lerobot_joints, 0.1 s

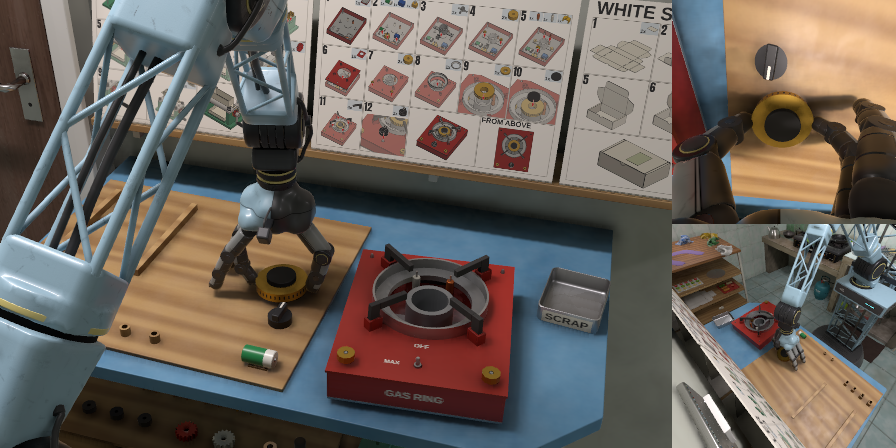R joints 11 41 19 102 -19 40 -81, 731 46 39, 0 0 -100, -17 99 0, 78, tips 0 -54 176, 30 98 175, 0 48 178, -30 94 177. Torso joints 473. Camera -262 -446 857, 78 31 -55, 37 -93 0
{"j1.pos": 10.5, "j2.pos": 41.3, "j3.pos": 19.4, "j4.pos": 101.7, "j5.pos": -19.4, "j6.pos": 40.4, "j7.pos": -80.5, "grip.pos": 51, "thumb_x.pos": 0.0, "thumb_y.pos": -53.7, "thumb_z.pos": 175.8, "index_x.pos": 30.3, "index_y.pos": 98.2, "index_z.pos": 175.2, "middle_x.pos": 0.0, "middle_y.pos": 47.6, "middle_z.pos": 178.0, "ring_x.pos": -30.3, "ring_y.pos": 94.3, "ring_z.pos": 176.6, "t1.pos": 473.3}

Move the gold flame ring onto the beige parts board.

{"j1.pos": 10.5, "j2.pos": 41.3, "j3.pos": 19.3, "j4.pos": 101.7, "j5.pos": -19.5, "j6.pos": 40.3, "j7.pos": -80.5, "grip.pos": 41, "thumb_x.pos": 0.0, "thumb_y.pos": -45.7, "thumb_z.pos": 175.3, "index_x.pos": 30.3, "index_y.pos": 97.8, "index_z.pos": 175.4, "middle_x.pos": 0.0, "middle_y.pos": 35.1, "middle_z.pos": 176.5, "ring_x.pos": -30.3, "ring_y.pos": 94.9, "ring_z.pos": 176.2, "t1.pos": 473.4}
